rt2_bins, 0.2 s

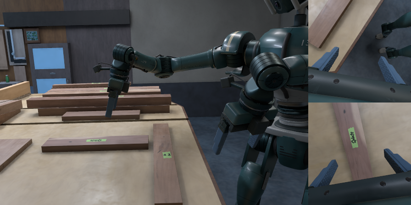R 517 -464 137, 19 -18 -96, -71 -71 -1, 110. L 521 39 135, -17 -39 -90, -91 41 -1, 94. Camera 1103 345 398, -69 -69 -24, -70 71 -2

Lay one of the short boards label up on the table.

1 128 128 128 128 128 128 1 128 128 128 128 128 128 37
